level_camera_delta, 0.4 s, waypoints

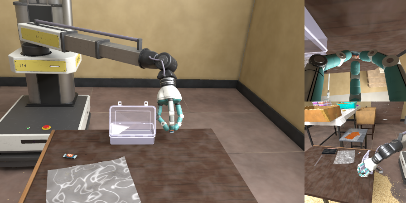R 93 465 817, 10 78 -61, 87 -37 -34, 14, tips 0 -17 146, 13 10 146, -11 6 145. Camera 529, 2 41 91, 100 -5 0

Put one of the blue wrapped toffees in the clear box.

R436490577494494493496t500502499i499497500m500500500
